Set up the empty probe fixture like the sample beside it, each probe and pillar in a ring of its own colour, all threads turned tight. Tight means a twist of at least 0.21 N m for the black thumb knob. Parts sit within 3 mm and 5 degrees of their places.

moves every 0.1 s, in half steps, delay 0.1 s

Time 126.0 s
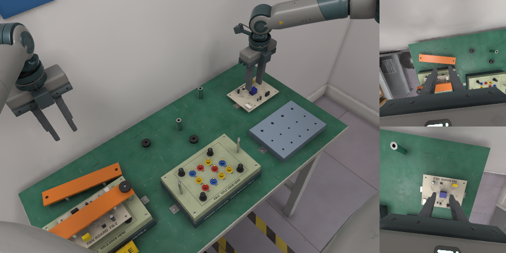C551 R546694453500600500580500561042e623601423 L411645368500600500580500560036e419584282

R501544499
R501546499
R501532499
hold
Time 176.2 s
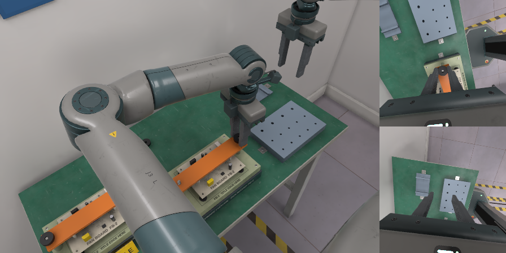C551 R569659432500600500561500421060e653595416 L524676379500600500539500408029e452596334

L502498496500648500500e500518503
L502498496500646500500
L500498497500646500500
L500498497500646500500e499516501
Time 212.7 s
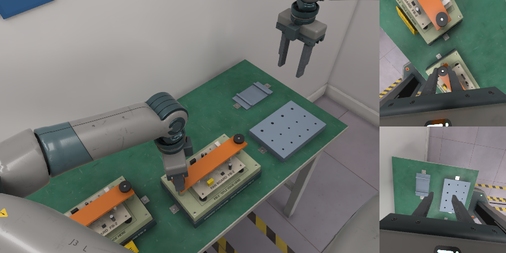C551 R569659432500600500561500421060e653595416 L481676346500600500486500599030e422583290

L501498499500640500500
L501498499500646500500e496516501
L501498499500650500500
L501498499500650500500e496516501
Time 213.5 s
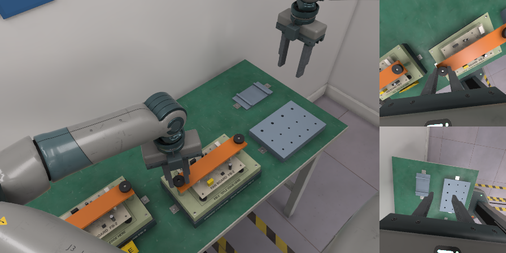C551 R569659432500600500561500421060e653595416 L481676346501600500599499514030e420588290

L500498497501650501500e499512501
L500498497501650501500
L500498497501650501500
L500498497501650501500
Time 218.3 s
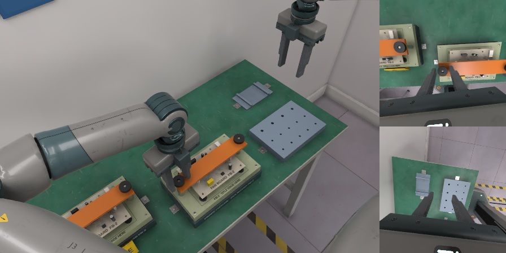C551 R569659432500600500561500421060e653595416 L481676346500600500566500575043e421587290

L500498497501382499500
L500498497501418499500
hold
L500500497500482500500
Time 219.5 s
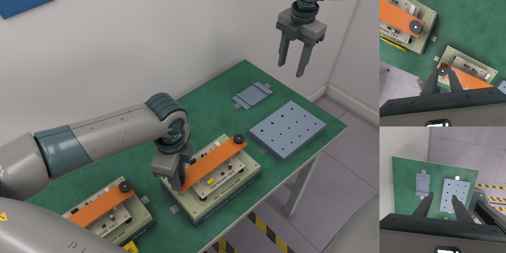C551 R569659432500600500561500421060e653595416 L481676346500600500539500592030e421585290

L501498499500642500500
L501498499500646500490
L500498497501646501500e497514500
L500498497501646501500
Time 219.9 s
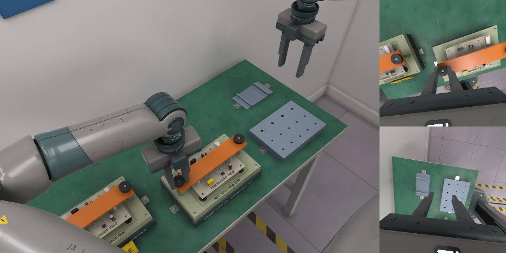C551 R569659432500600500561500421060e653595416 L481676346500600500593500536029e421588290

L500498497500646500500
L500498497500646500500e497514503
L501498499500646500500
L501498499500648500500
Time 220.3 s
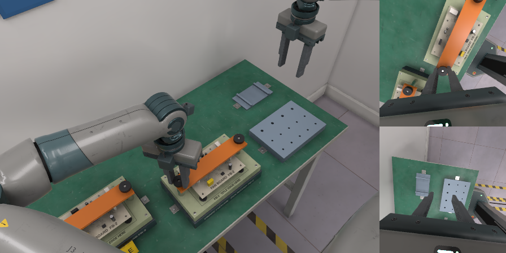C551 R569659432500600500561500421060e653595416 L481676346500600500590500456029e420590290

L501498499500650500500e498514504
L500498497500652500500
L500498497500652500500e500512503
L500498497500654500500
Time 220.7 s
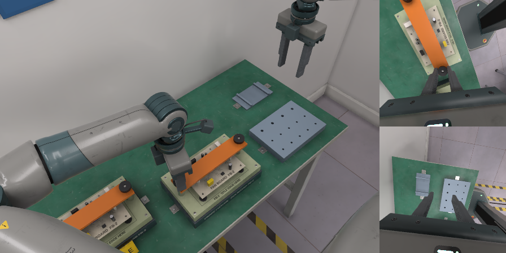C551 R569659432500600500561500421060e653595416 L481676346500600500527500404029e419592290

L500498497500654500500e500510503
L500498497501654501500
L500498497501654501500
L500498497501652501500e499512501
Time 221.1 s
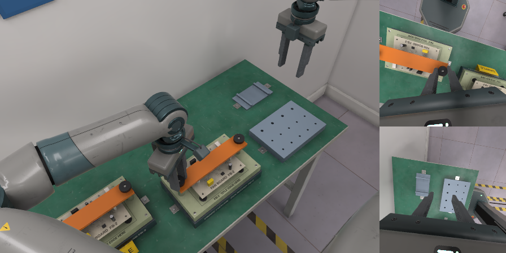C551 R569659432500600500561500421060e653595416 L481676346500600500444500417029e419594290

L500498497500650500500
L500498497500648500500e499510501
L500498497500646500500
L500498497500642500500e500504500
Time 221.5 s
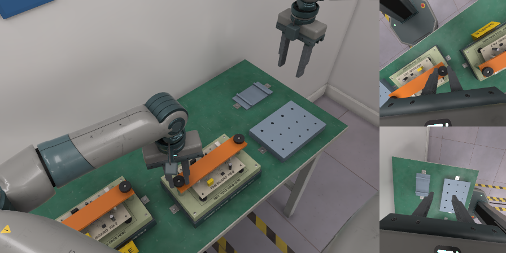C551 R569659432500600500561500421060e653595416 L481676346500600500401500488029e419596290

L500498497500628500500
L500498497500604500500
L500498497500566500500
hold
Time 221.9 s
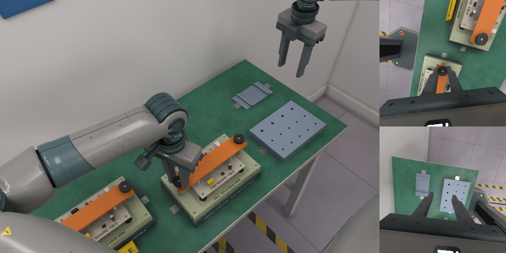C551 R569659432500600500561500421060e653595416 L481676346500600500416500554029e419597290

hold
hold
hold
L500498497500484500514
L500498497500464500500
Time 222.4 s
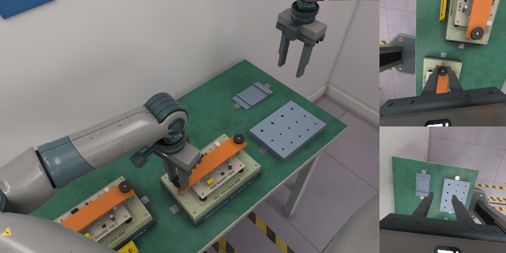C551 R569659432500600500561500421060e653595416 L481676346500600500420500561029e419597290

L500498497500424500500
L500500500500390500500e503490503
L500500500500366500500
L501498499500356500500
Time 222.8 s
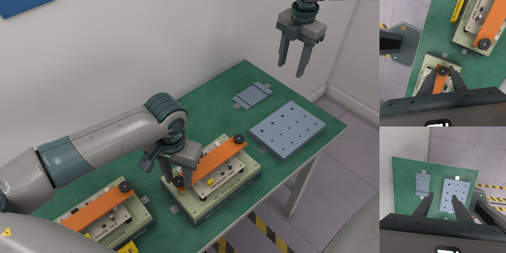C551 R569659432500600500561500421060e653595416 L481676346500600500405500530043e419597290

L500498497500352500500
L500498497500352500500e501492501
L500498497500350500500
L500498497500350500500
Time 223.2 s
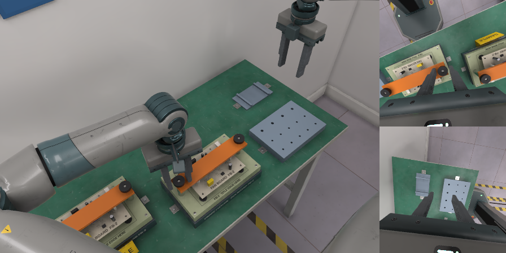C551 R569659432500600500561500421060e653595416 L481676346500600500413500451043e419595290

L502500496500350500500e503490503
L500500497500352500500
L500498497500352500500
L501498499500350500500e503490503
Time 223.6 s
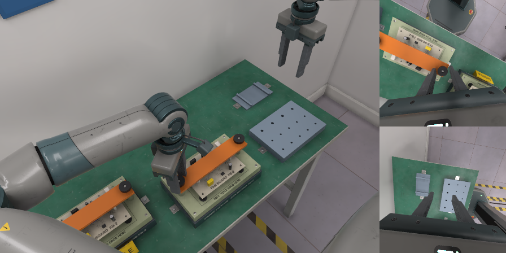C551 R569659432500600500561500421060e653595416 L481676346500600500479500402043e419593290

L501498499500350500500
L500498497500350500500e504486502
L500498497500350500500
L500498497500350500500
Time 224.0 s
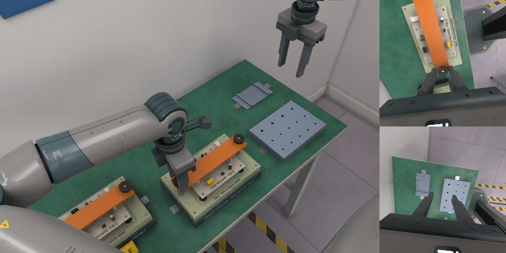C551 R569659432500600500561500421060e653595416 L481676346500600500559500420043e420592290

L500498497500352500500e504486502
L500498497500352500500
L500498497500352500500
L501498499501350499500e503488500
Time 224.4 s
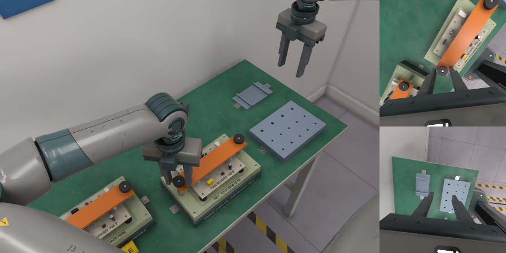C551 R569659432500600500561500421060e653595416 L481676346500600500600500491043e420589290

L500498500501350499500
L499498499501350499500
L500500497500350500500e504484502
L500500497500354500500
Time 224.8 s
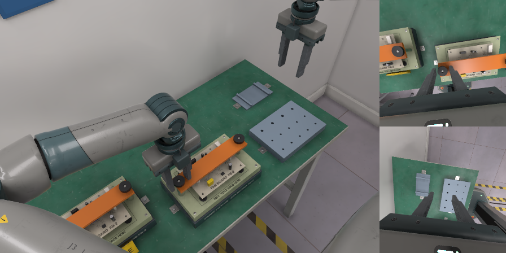C551 R569659432500600500561500421060e653595416 L481676346500600500573500568043e421587290

L500498497500366500500
L501498499501386499500
L500498497501424499500
L500500497500460500500
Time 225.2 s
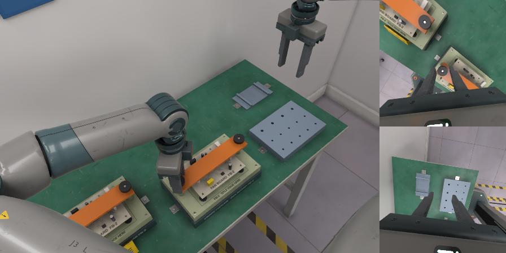C551 R569659432500600500561500421060e653595416 L481676346500600500504500600043e422585290

hold
L500498497500496500500
hold
L500498497
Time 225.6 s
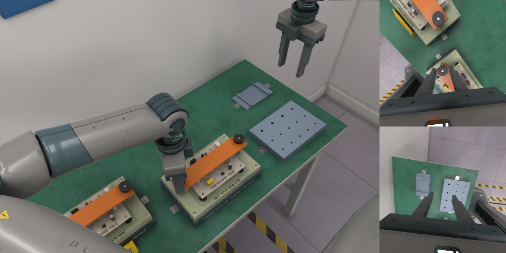C551 R569659432500600500561500421060e653595416 L481676346500600500487500599043e422585290

L500498497500514500479
L500500497500540500500e499502501
L500500497500574500500
L499500499500606500500
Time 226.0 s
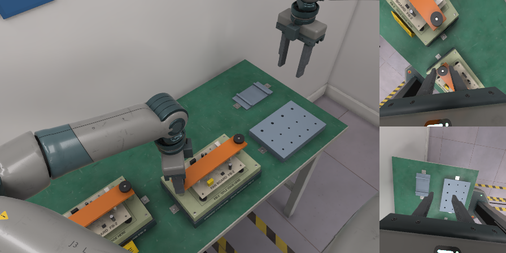C551 R569659432500600500561500421060e653595416 L481676346500600500494500600043e421585290

L500498497500628500500e497512500
L499498499500640500500
L500498497500644500500
L500498497500646500500
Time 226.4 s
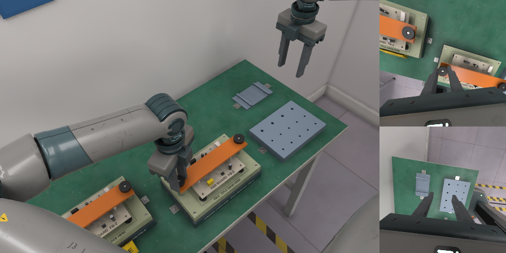C551 R569659432500600500561500421060e653595416 L481676346500600500556500583030e421586290

L500498497501646501500e496516501
L500498497501648501500
L500498497501648501500e499508501
L500498497500648500500
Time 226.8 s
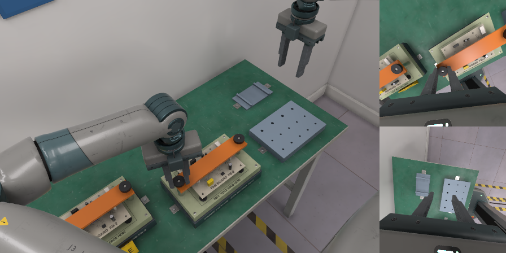C551 R569659432500600500561500421060e653595416 L481677346500600500599500515030e420589290

L500498497500646500500
L500498497500646500500e497514503
L500498497500646500490
L500498497501648501500
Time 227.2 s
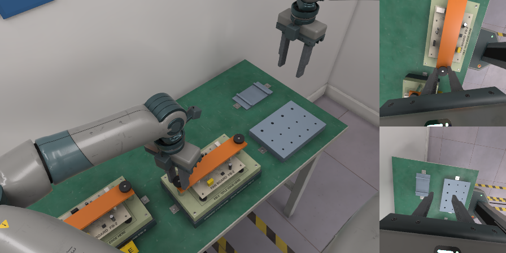C551 R569659432500600500561500421060e653595416 L481677346501600500578499437030e420591290

L500498497500648500500e499510501
L500498497500648500500
L500498497501646501500
L500498497501646501500e499510501
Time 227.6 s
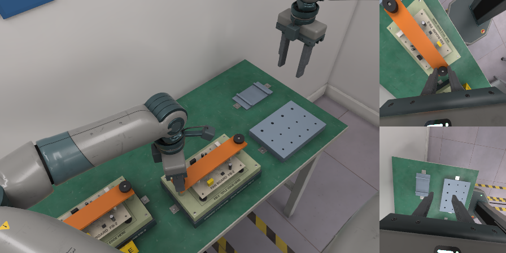C551 R569659432500600500561500421060e653595416 L481677346500600499506499400030e419593290

L500498497501646501500
L500498497500648500500
L500498497500648500500e497512500
L499498499500648500500
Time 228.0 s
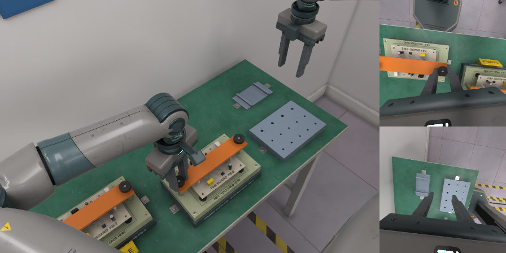C551 R569659432500600500561500421060e653595416 L481677346500600500431499428030e419595290

L499498499500646500500e497510500
L499498499500646500500
L499498499500638500500
L499498499500624500500e500504500
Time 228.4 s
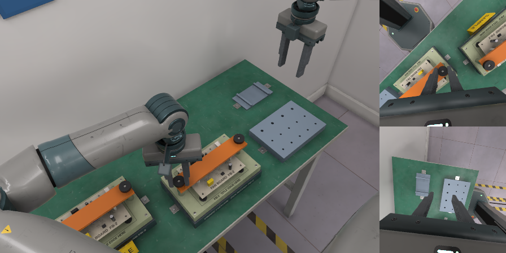C551 R569659432500600500561500421060e653595416 L481677346500600500400500503030e419596290

L500498497500594500500
L500498497500556500500
L500498497500526500500
hold
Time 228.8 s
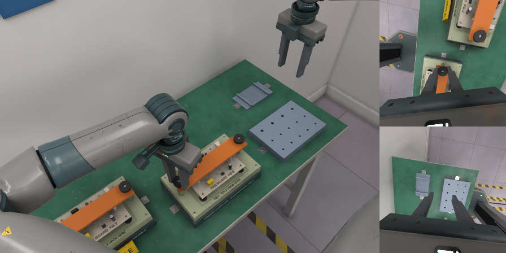C551 R569659432500600500561500421060e653595416 L481677346500600500418500558030e419597290

hold
hold
L500498497500500500513
L500498497500496500500
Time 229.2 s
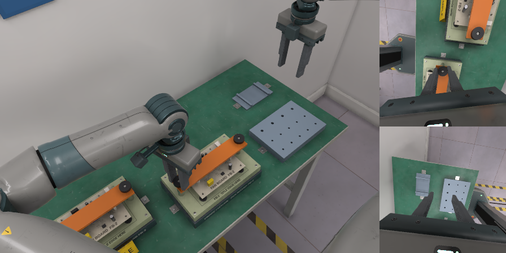C551 R569659432500600500561500421060e653595416 L481677346500600500421500561030e419597290

L499498499500484500500
L499498499500464500500
L500498497500426500500
L500498497500392500500
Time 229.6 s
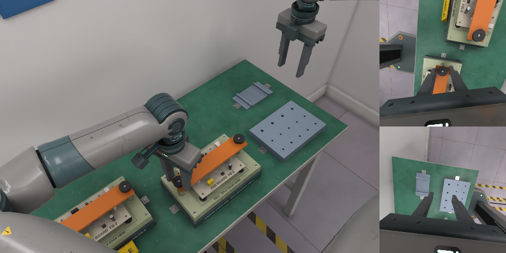C551 R569659432500600500561500421060e653595416 L481677346500600500416500554043e419597290

L501498499500366500500e501490501
L501498499500356500500
L501498499500352500500
L500498497500350500500
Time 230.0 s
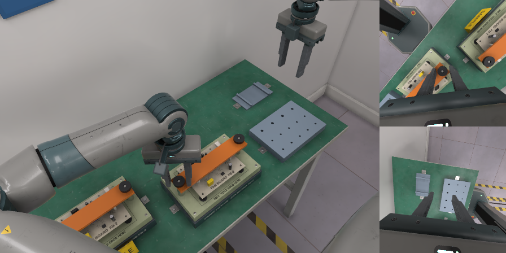C551 R569659432500600500561500421060e653595416 L481677346500600499400500491043e419596290

L500498497500350500500e501492501
L500500497500350500500
L500498497500352500500e503484500
L500500497500352500500
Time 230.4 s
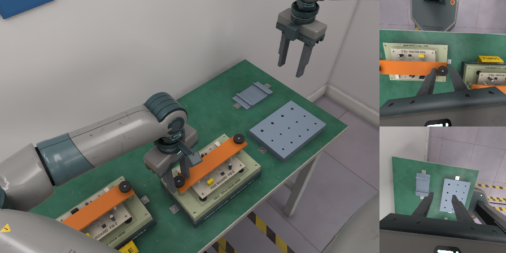C551 R569659432500600500561500421060e653595416 L481676346500600499441500419043e419594290

L500498497500350500500
L500498497500350500500
L500498497500350500500e503492503
L500498497500350500500
